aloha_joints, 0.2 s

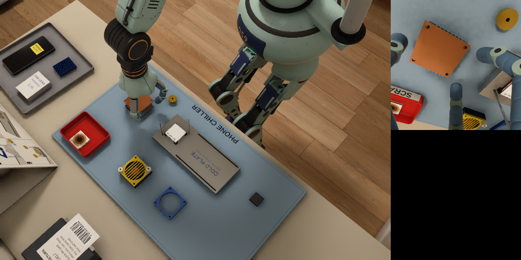R joints -10 32 105 -2 36 -94, 467 83 54, 0 0 -100, -26 96 0, 79, tips 0 -70 147, 32 18 146, -31 18 146. Torso joints 275. Base. Camera 602 598 888, -23 -40 -89, -86 51 -1
[-0.167, 0.556, 1.829, -0.034, 0.623, -1.644, 0.55, 0.000, -0.070, 0.147, 0.032, 0.018, 0.146, -0.031, 0.018, 0.146, 0.275, 0.000, 0.000, 0.000]

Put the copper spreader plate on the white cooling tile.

[-0.167, 0.577, 1.830, -0.036, 0.601, -1.642, 0.55, 0.000, -0.070, 0.147, 0.031, 0.018, 0.146, -0.030, 0.018, 0.146, 0.275, 0.000, 0.000, 0.000]
